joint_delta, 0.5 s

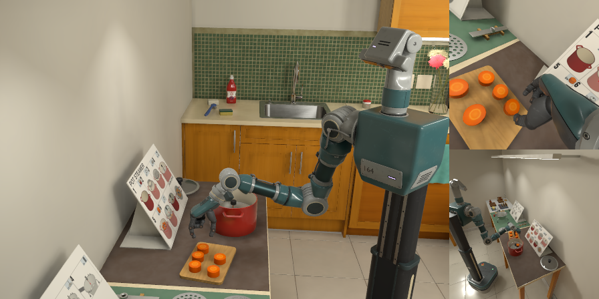R joints -9 17 41 105 26 -73 -1, 386 -476 80, 3 10 -99, 86 -50 -2, 30, tips 15 16 125, 15 77 125, 7 44 74, -10 40 66, -22 39 59. Torso joints 874. Base. Camera 1199 650 912, -59 -73 -34, -78 62 2

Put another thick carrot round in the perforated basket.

R495492497483500529488499t500500500i500500500m500500499r500500500l500500500
